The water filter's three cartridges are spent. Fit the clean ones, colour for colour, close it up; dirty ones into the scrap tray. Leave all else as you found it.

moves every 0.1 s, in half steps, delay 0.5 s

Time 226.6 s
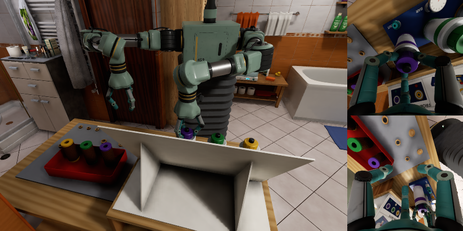C533 R446595415500600500596500528061t500461647i534519647m467519647e404539472 L510610387500600500596500473038t500529645i521489645m476485646e575545414

L493496503501656502500
L494496505500656500500i462517473m537527470
L492496506500656500500
L493496508501656502500
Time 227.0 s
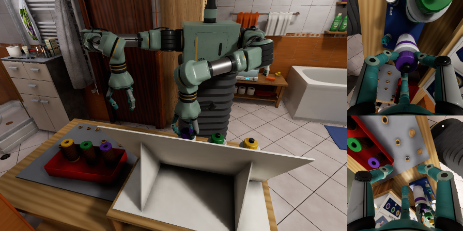C533 R446595415500600500596500528061t500461647i534519647m467519647e404539472 L511610386501600500545500411038t500529645i522489645m477484646e574542415

L493496508501656502500
L493496510501656502500t500468483i461517472m537529469
L492496510501656502500
L492496512501654502500
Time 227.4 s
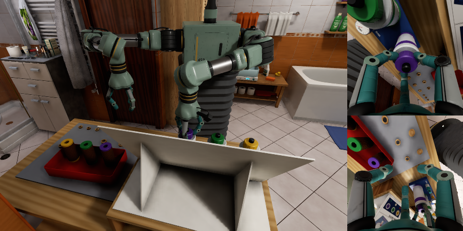C533 R446595415500600500596500528061t500461647i534519647m467519647e404539472 L511610386501600500464501407038t500528645i522489645m477484646e574540415

L494496511501654502500
L495496513503656501500
L497496512502656499500t500470484i463518473m537529470
L498496514502656499500t500484494i479510490m522516489
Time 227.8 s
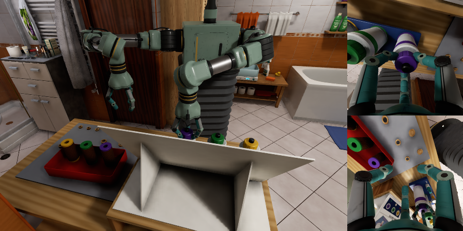C533 R446595415500600500596500528061t500461647i534519647m467519647e404539472 L511611385501600500406501465038t500528645i522488645m477484646e573538415

L499496513501654502500t500501500i500501500m501500500
L501496513503630501500t500502500i501500500m500499500
L502496510503586501500t500503500i502500500m499499500
Lt500504500i502500499m499500499
